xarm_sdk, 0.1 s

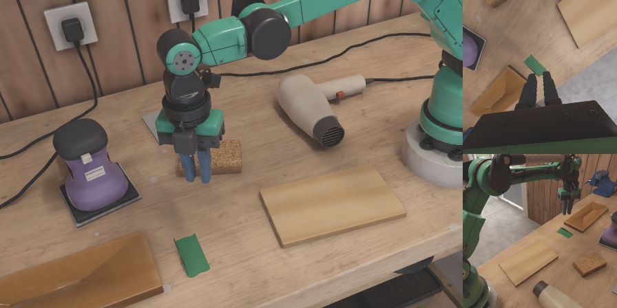R 432 -3 144, 0 0 -100, -83 55 0, 10. Camera 534 471 582, -23 -72 -65, -93 36 -8
arm.set_servo_cartesian([432.0, -2.6, 144.1, -180.0, 0.0, -123.6])
arm.set_gripper_position(117)

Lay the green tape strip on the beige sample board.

arm.set_servo_cartesian([463.5, 2.1, 102.1, -180.0, 0.0, -107.1])
